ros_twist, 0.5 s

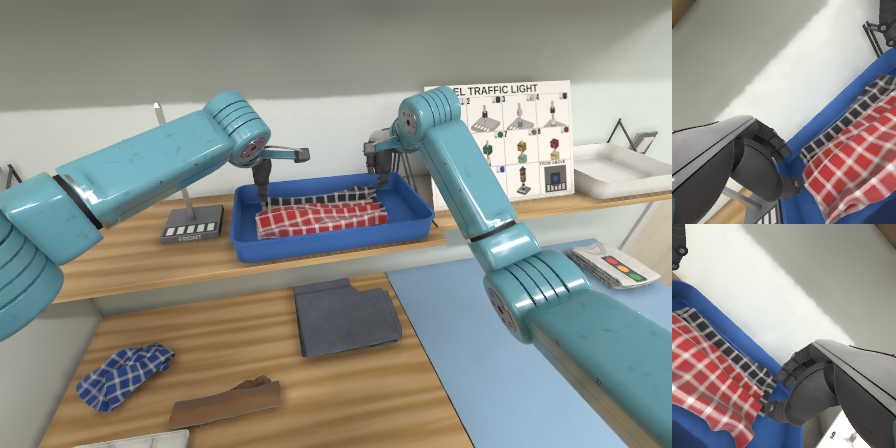R 672 -236 1281, 24 0 -97, 97 0 24, 33, tips 15 23 125, 21 71 125, 4 71 126. L 672 5 1282, 24 0 -97, -97 1 -24, 32, tips 15 -23 125, 21 -70 125, 4 -70 125. Base. Head -13 34. Camera 109 -19 1565, 80 -18 -57, -22 -98 0

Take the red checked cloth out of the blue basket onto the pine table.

right_twist: {linear: {x: -0.001, y: -0.002, z: -0.010}, angular: {x: -0.01, y: 0.04, z: 0.02}}
right_gripper: {position: 0.023}
right_thumb: {thumb_x: 0.000, thumb_y: 0.010, thumb_z: 0.000}
right_index: {index_x: 0.000, index_y: -0.011, index_z: -0.001}
right_middle: {middle_x: 0.000, middle_y: -0.011, middle_z: 0.001}
left_twist: {linear: {x: -0.004, y: 0.001, z: -0.012}, angular: {x: 0.01, y: 0.03, z: 0.00}}
left_gripper: {position: 0.023}
left_thumb: {thumb_x: 0.000, thumb_y: -0.010, thumb_z: 0.000}
left_index: {index_x: 0.000, index_y: 0.009, index_z: 0.000}
left_middle: {middle_x: 0.000, middle_y: 0.010, middle_z: 0.000}
cmd_vel: {linear: {x: 0.000, y: 0.000}, angular: {z: 0.000}}
head: {pan: 0.00, tilt: 0.00}
